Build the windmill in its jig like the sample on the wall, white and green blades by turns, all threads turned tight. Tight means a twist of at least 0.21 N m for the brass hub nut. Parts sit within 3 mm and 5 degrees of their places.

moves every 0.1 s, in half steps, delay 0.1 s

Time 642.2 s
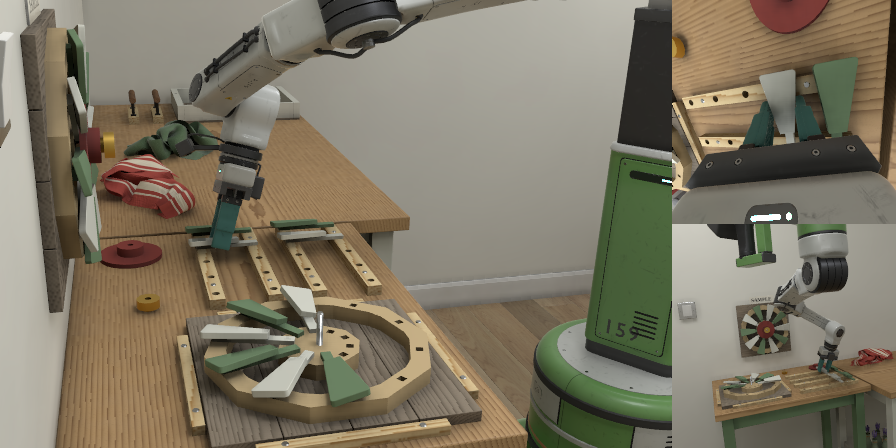C519 R454616550479593470474525593032e506517510

hold
R502488499e499486498
R502474499e500478494
R503454495500498500500e499464485
R508444487500492500500
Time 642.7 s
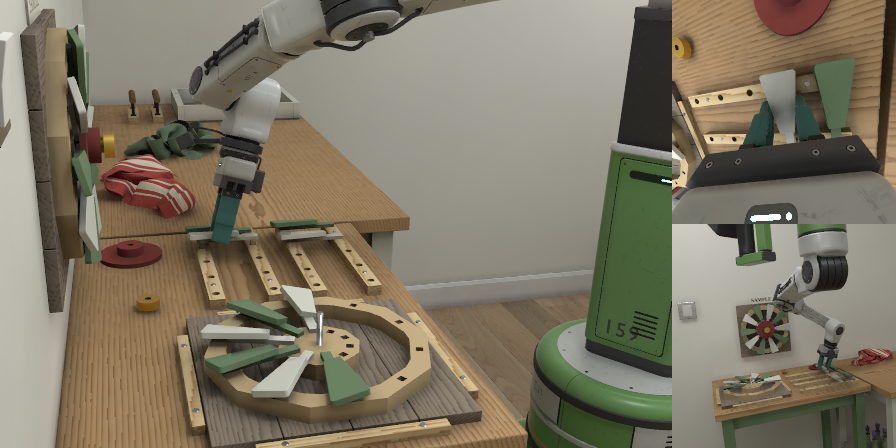C519 R455611550479593470474524593032e506513509

R523438461500478500500
R538440432500460500500
R553452408502446499500e531468424
R562464395499438498500e537472422
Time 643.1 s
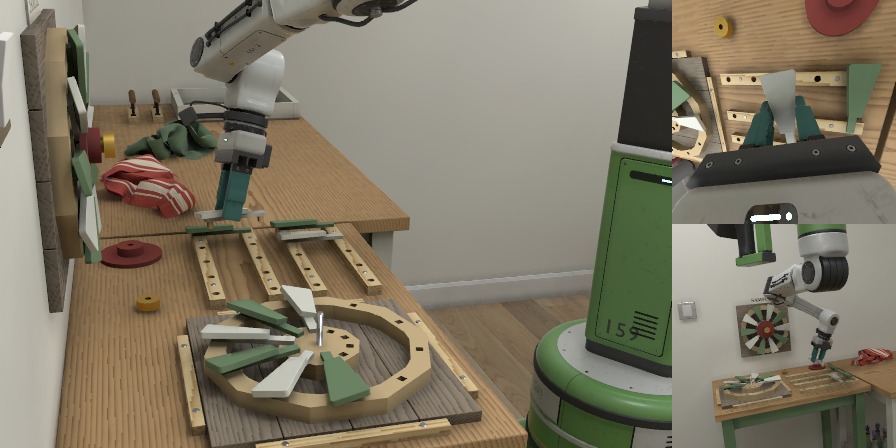C519 R462599537487593466450523584032e510505496

R566472389499434498500e545480420
R568478388499432498500e551486420
R567482387500430500500e560488416
R566488389500432500500e564492421
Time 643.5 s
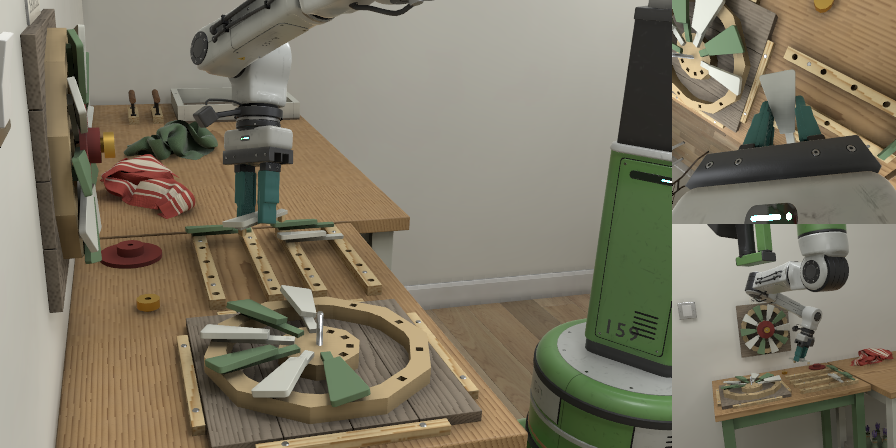C519 R476594513505593464416524550032e521501478

R566492389499432498500e568496426
R567494391499432498500e575498428
R567498391500432500500e579504433
R567502391500432500500e583506438
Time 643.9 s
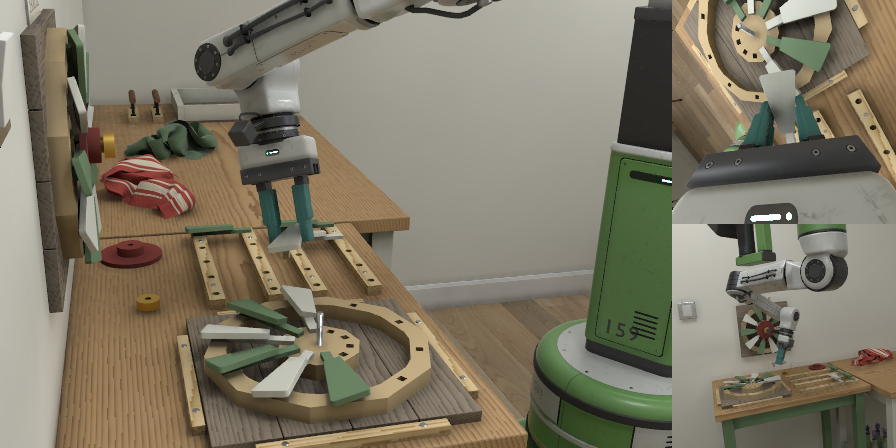C519 R490592489522593471403524503032e537500463

R565506394500432500500e585504444
R564510394500432500500e581508454
R562514395500434500500e579516459
R560520395500436500500e576520468
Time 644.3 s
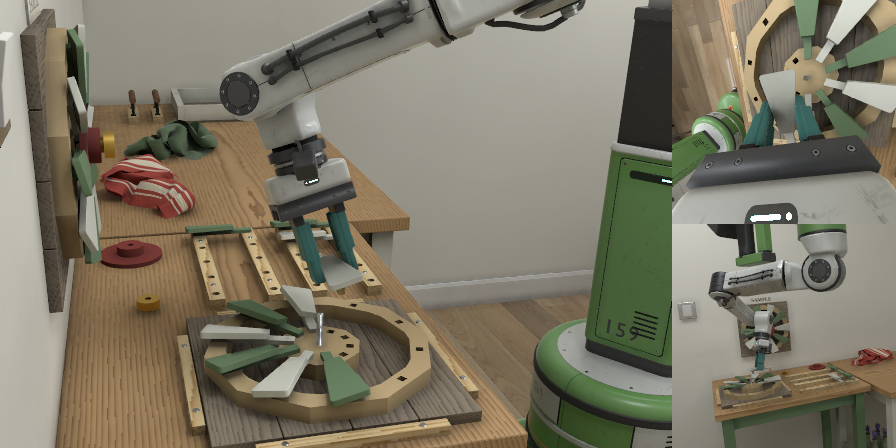C519 R504594466533593485414524455032e555502452

R557534405500440500500e568530475
R547538419500448500500e552532485
R533548447499466498500e530538494
R517540469500482500500e513528500
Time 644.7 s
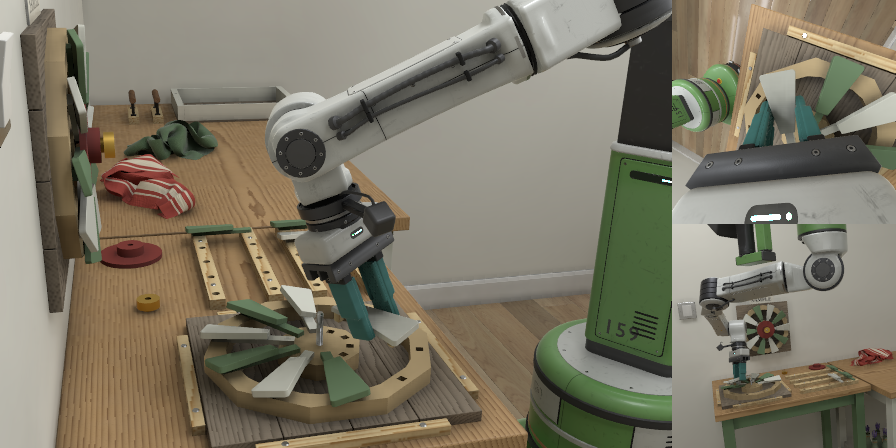C519 R514603449537593499436524427032e566509448

R507528489498492501500
R501516497
hold
hold
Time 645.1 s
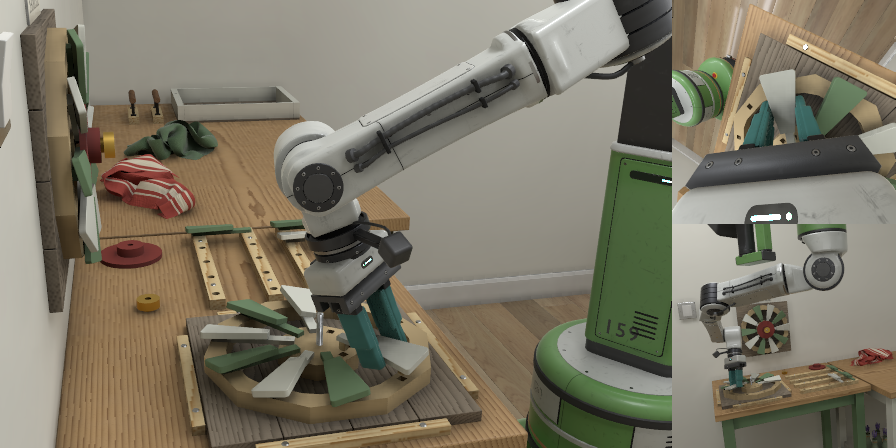C519 R515607448536593500439524424032e566512449

hold
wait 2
R500502500502500499500
R498504501
R499508503
